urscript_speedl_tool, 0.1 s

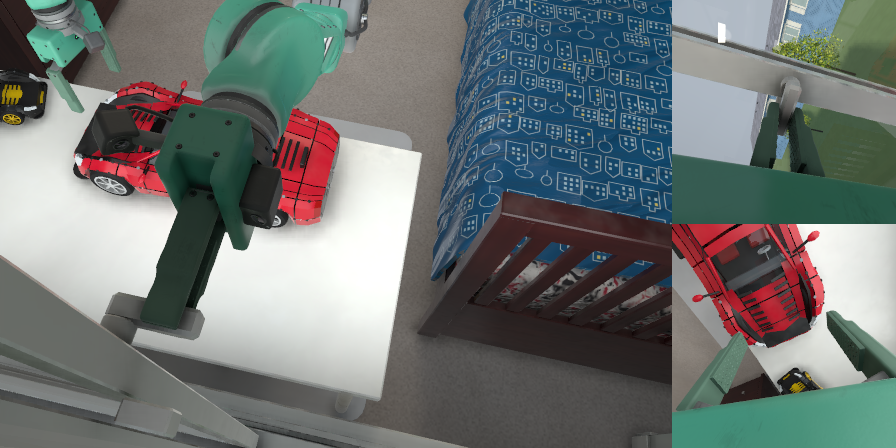R -416 752 644, 5 99 -12, -37 -9 -92, 104. L -99 325 79, -21 0 -98, 0 100 0, 14. Camera 985, 3 90 44, 100 -3 0

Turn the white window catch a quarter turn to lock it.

speedl(in_tool([0.000, 0.000, 0.000, 0.00, 0.00, 0.00]), a=5) # right
rq_move(0) # right
speedl(in_tool([0.000, 0.005, 0.005, 0.02, 0.00, -0.26]), a=5) # left
rq_move(255) # left
